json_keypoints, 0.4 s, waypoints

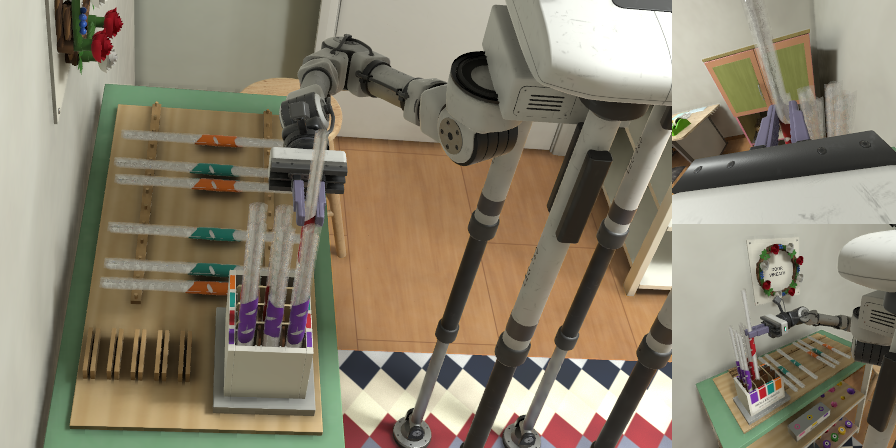R 529 255 369, 0 100 0, 100 0 0, 15. Base. Camera 688 1304 1366, -13 -71 -69, -99 6 13
{"arm": {"points": [529.0, 134.7, 369.2, 511.9, 254.7, 369.2, 547.0, 254.6, 369.1]}, "base": [0.0, 0.0, 0.000]}

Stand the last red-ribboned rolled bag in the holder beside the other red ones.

{"arm": {"points": [528.9, 135.0, 284.8, 513.1, 255.0, 284.8, 545.6, 254.9, 284.7]}, "base": [-0.1, -0.1, 0.000]}
